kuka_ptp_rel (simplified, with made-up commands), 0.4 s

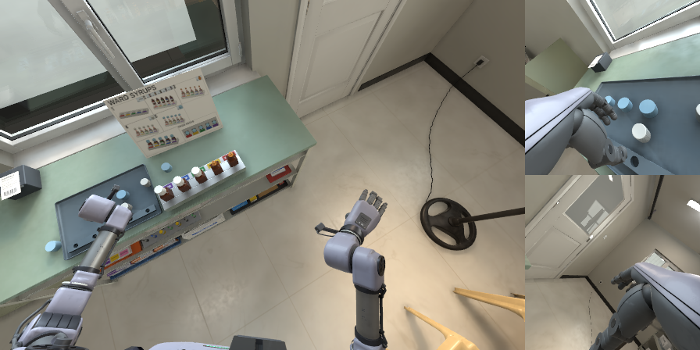R joints -26 7 135 139 58 -140, 390 -304 244, 37 -38 -85, 75 -42 52, 96, tips 15 -12 123, 26 105 124, 5 106 125, -16 106 122, -40 102 103. L joints -16 40 86 2 -70 96, 315 629 110, 0 0 -100, -10 -100 0, 47, tips 15 -16 124, 23 -78 126, 5 -78 125, -11 -40 66, -27 -38 59. Torso joints 609. Base. Camera 216 6 916, 36 4 -93, 10 -99 0

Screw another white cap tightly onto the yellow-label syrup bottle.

L: PTP_REL {A1 9.79, A2 -6.38, A3 -14.26, A4 -5.46, A5 6.50, A6 -4.83}
L: GRIP(47.1)
